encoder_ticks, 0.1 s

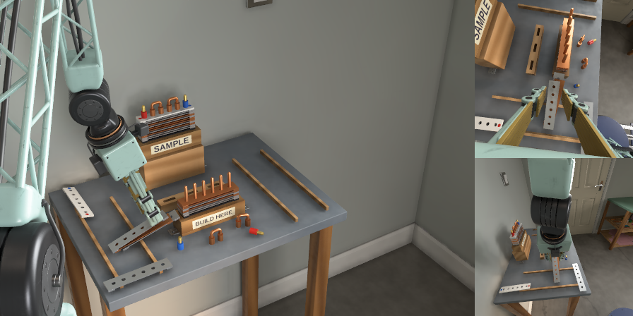R joints 28 48 126 -101 16 -19, 567 -389 884, 0 -30 -95, -100 -1 0, 44. Torso joints 245. Base. Camera -597 18 1795, 74 -41 -53, -49 -87 -1
2369,2599,3480,900,2226,1834,44,245,0,0,2048

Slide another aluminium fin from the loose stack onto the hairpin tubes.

2370,2599,3479,905,2224,1829,44,245,0,0,2048
